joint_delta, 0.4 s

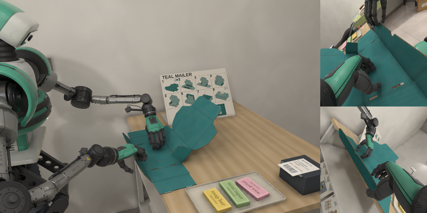R joints 5 57 -44 129 -8 -31 44, 395 -97 59, 44 15 -89, 69 57 44, 44, tips 15 17 124, 21 76 125, 4 76 125, -13 77 122, -28 79 109. L joints 45 26 -44 68 79 -74 -67, 520 109 17, -1 -1 -100, -7 100 -1, 42, tips 16 -18 123, 21 -75 125, 4 -75 125, -13 -77 122, -27 -79 109. Torso joints 317. Base. Camera 271 -985 624, 25 91 -35, 96 -28 -5

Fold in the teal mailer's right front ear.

R737495394404763510365500t500500500i500500500m500500500r500500500l500500500 L494495499483503506484498t499497500i500499500m500500501r500500500l500500500 B500500500
